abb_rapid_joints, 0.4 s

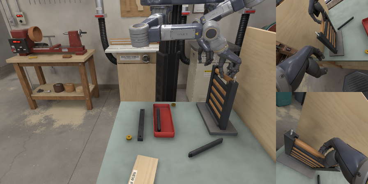R joints 47 80 -88 95 92 -58 -19, 494 -101 268, -1 1 -100, 46 89 0, 12, tips 14 31 124, 23 58 125, 6 58 126, -10 43 56, -22 42 51. L joints -14 106 -116 132 65 -92 149, 253 3 247, 0 0 -100, -100 0 0, 33, tips 15 -23 124, 23 -71 125, 6 -70 125, -10 -41 66, -22 -39 59. Torso joints 691. Base. Camera 973 -790 578, -80 37 -47, 44 90 -3
T_ROB_R: MoveAbsJ [47.4,79.6,-87.6,94.7,91.5,-57.9,-18.8], vmax, fine, tool0;
T_ROB_R: g_MoveTo 11.6;
T_ROB_R: Set_thumb [14.5,31.4,124.3];
T_ROB_R: Set_index [22.8,58.4,125.5];
T_ROB_R: Set_middle [5.9,57.7,125.7];
T_ROB_R: Set_ring [-10.5,42.9,56.2];
T_ROB_R: Set_little [-22.0,41.6,51.2];
T_ROB_L: MoveAbsJ [-14.4,105.8,-115.5,131.7,64.8,-91.8,149.0], vmax, fine, tool0;
T_ROB_L: g_MoveTo 33.1;
T_ROB_L: Set_thumb [14.9,-22.5,124.1];
T_ROB_L: Set_index [23.4,-70.8,125.4];
T_ROB_L: Set_middle [6.3,-70.5,125.3];
T_ROB_L: Set_ring [-9.6,-40.5,66.1];
T_ROB_L: Set_little [-21.8,-39.5,59.1];
Set_torso [690.6];
Set_base [0.0,0.0,0.0];

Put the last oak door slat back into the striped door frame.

T_ROB_R: MoveAbsJ [47.4,77.1,-89.8,92.9,91.6,-56.2,-21.0], vmax, fine, tool0;
T_ROB_R: g_MoveTo 0.0;
T_ROB_R: Set_thumb [15.4,51.6,117.3];
T_ROB_R: Set_index [21.4,48.5,121.9];
T_ROB_R: Set_middle [5.5,48.6,121.6];
T_ROB_R: Set_ring [-10.7,43.2,56.0];
T_ROB_R: Set_little [-21.2,40.8,52.0];
T_ROB_L: MoveAbsJ [-14.4,105.8,-115.6,131.7,64.7,-91.8,149.1], vmax, fine, tool0;
T_ROB_L: g_MoveTo 33.6;
T_ROB_L: Set_thumb [15.0,-22.6,124.1];
T_ROB_L: Set_index [23.3,-70.7,125.4];
T_ROB_L: Set_middle [6.3,-70.4,125.3];
T_ROB_L: Set_ring [-9.7,-40.6,65.5];
T_ROB_L: Set_little [-21.6,-39.5,59.1];
Set_base [0.1,0.0,0.0];
